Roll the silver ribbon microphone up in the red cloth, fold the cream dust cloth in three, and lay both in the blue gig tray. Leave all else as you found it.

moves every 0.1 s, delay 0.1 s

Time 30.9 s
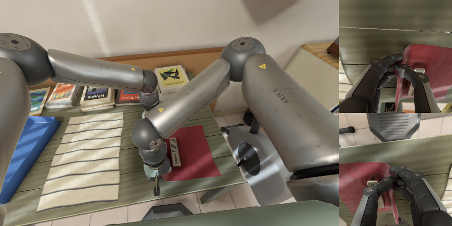C550 R490648294501600500401501487000t500494644i523497644m500510648r477496644e543541325 L482648348501600500599499513000t500507644i523507643m500491648r477502644e425536312

R534487503500500495500 L536487503501500496500
R535495503500500495500 L535496503500500496500
R535503503501500495500 L535503503500500496500
R531513502501500496500 L532514502501500496500
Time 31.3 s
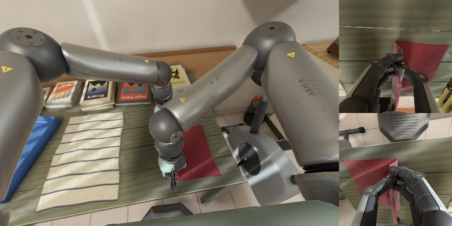C550 R504643296506600501401506487000t500494644i523497644m500510648r477497644e552537325 L496643350506600501599494513000t500506644i523507643m500491648r477502644e432536313

R526521502500500497500e532513501 L527522502501500497500
R519527501 L519529501
R511528500 L511530500
R505523499 L505525499
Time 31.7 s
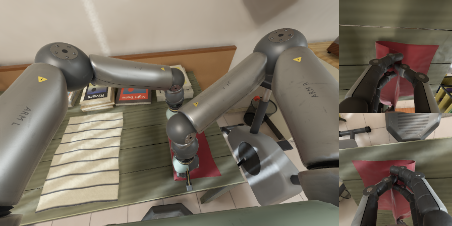C550 R516651297510600501401510487000t500494644i523497644m500510648r477497644e559542326 L509652352510600501599490513000t500506644i523507643m500490648r477502644e442544314

R501516498 L500517498
R499508498t500504497i500507502m500495497r500507501 L498509498t500497497i500491502m500505497r500494501
R500502498t500488500i500519503m500509499r500521503 L499503498t500512501i500478504m500491499r500482503
Rt500477501i500523503m500517499r500527503 L500501498t500523502i500467504m500484499r500478502
